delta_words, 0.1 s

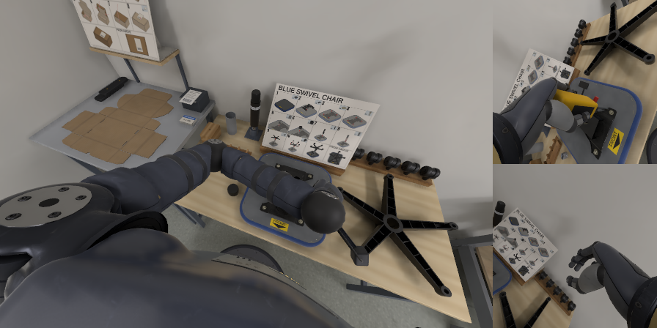R 523 195 222, 1 94 34, 2 -34 94, 17, tips 15 31 124, 23 62 125, 6 63 125, -10 40 66, -21 39 60. L 211 488 169, -10 98 17, -83 1 -56, 33, tips 29 -24 123, 19 -74 126, 4 -68 125, -12 -61 120, -28 -67 109. Base. Head 21 57. Camera 728, 0 84 55, 100 0 0

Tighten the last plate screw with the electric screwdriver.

R up 1 tipaway 0 open 1t500500500i500500500m500500500r500500500l500500500 L left 6 up 12 away 2 cw 6 close 14t497458481i501529491m501512495r500500500l500500500 B500500500 E499500
